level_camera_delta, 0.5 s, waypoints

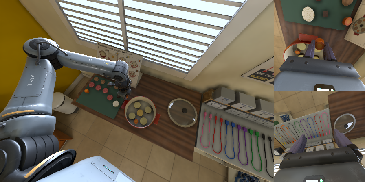R 552 360 -75, 0 100 0, -88 0 48, 94. L -83 635 269, -1 100 0, 42 0 91, 31. Base. Head 29 64. Camera 1556, 0 90 44, 100 0 0

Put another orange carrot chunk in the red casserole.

R500500500500500500500 L646518469500500500494 B500500500
